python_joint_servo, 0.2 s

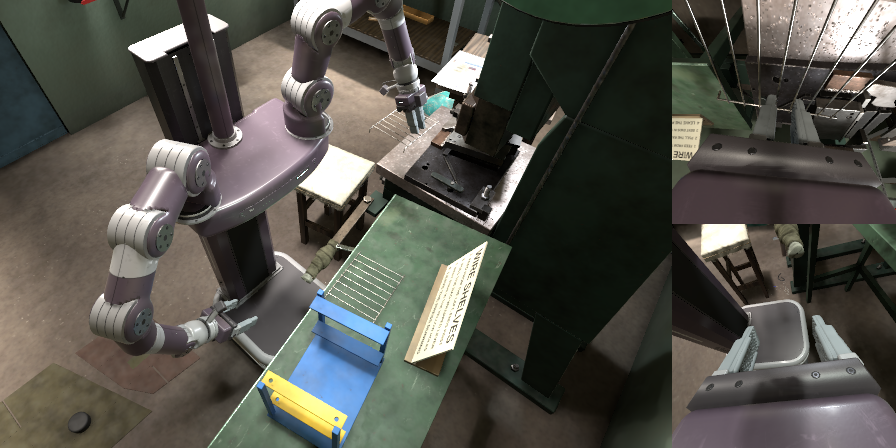R joints 63 98 17 86 34 37 -14, 154 -206 660, -4 82 -57, 100 4 0, 75. L joints 83 13 53 88 50 34 -128, 198 533 929, 43 0 -90, 1 100 0, 24. Torso joints 748. Base. Camera 723 -437 1786, -41 46 -79, 74 67 1
right.servo_j([1.102, 1.702, 0.293, 1.507, 0.599, 0.642, -0.246])
right.gripper.move(0.075)
left.servo_j([1.446, 0.232, 0.917, 1.534, 0.872, 0.585, -2.226])
left.gripper.move(0.024)
torso.move(0.748)
base.move(0.000, 0.000, 0.000)

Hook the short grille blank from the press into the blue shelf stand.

left.gripper.move(0.000)
base.move(-0.010, -0.059, -0.043)
